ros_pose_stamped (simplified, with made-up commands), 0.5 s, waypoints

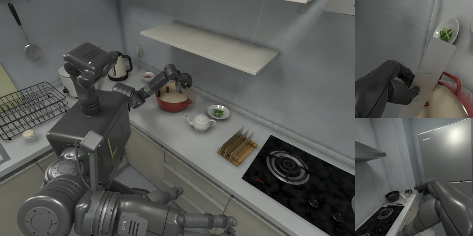R 409 -325 575, 67 54 -50, 74 -55 39, 96, tips 15 -12 123, 21 106 124, 4 106 125, -13 107 122, -28 104 102. L 266 632 204, -13 47 -87, -91 -42 -8, 0, tips 17 -44 122, 22 -57 125, 4 -55 123, -9 -38 58, -21 -38 54. Base. Camera 385 -479 907, -11 74 -66, 98 17 3
right_pose: {position: {x: 0.4087, y: -0.3254, z: 0.5755}, orientation: {x: -0.727, y: -0.473, z: -0.495, w: 0.051}}
right_gripper: {position: 0.0960}
right_thumb: {thumb_x: 0.0149, thumb_y: -0.0120, thumb_z: 0.1231}
right_index: {index_x: 0.0211, index_y: 0.1056, index_z: 0.1242}
right_middle: {middle_x: 0.0039, middle_y: 0.1063, middle_z: 0.1253}
right_ring: {ring_x: -0.0126, ring_y: 0.1067, ring_z: 0.1216}
right_little: {little_x: -0.0282, little_y: 0.1043, little_z: 0.1022}
left_pose: {position: {x: 0.2658, y: 0.6321, z: 0.2038}, orientation: {x: -0.821, y: 0.513, z: 0.187, w: 0.168}}
left_gripper: {position: 0.0000}
left_thumb: {thumb_x: 0.0169, thumb_y: -0.0445, thumb_z: 0.1219}
left_index: {index_x: 0.0217, index_y: -0.0575, index_z: 0.1253}
left_middle: {middle_x: 0.0039, middle_y: -0.0551, middle_z: 0.1228}
left_ring: {ring_x: -0.0094, ring_y: -0.0377, ring_z: 0.0584}
left_little: {little_x: -0.0212, little_y: -0.0380, little_z: 0.0543}
base: {forward: 0.0000, left: 0.0000, turn_left: 0.000}

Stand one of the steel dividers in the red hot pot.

right_pose: {position: {x: 0.4082, y: -0.3249, z: 0.5757}, orientation: {x: -0.727, y: -0.473, z: -0.495, w: 0.052}}
left_pose: {position: {x: 0.1863, y: 0.7477, z: 0.1698}, orientation: {x: -0.883, y: 0.393, z: 0.215, w: 0.137}}
left_thumb: {thumb_x: 0.0161, thumb_y: -0.0597, thumb_z: 0.1147}
left_index: {index_x: 0.0208, index_y: -0.0494, index_z: 0.1227}
left_middle: {middle_x: 0.0047, middle_y: -0.0500, middle_z: 0.1207}
left_ring: {ring_x: -0.0095, ring_y: -0.0377, ring_z: 0.0585}
left_little: {little_x: -0.0213, little_y: -0.0374, little_z: 0.0548}
base: {forward: 0.0000, left: 0.0001, turn_left: -0.001}
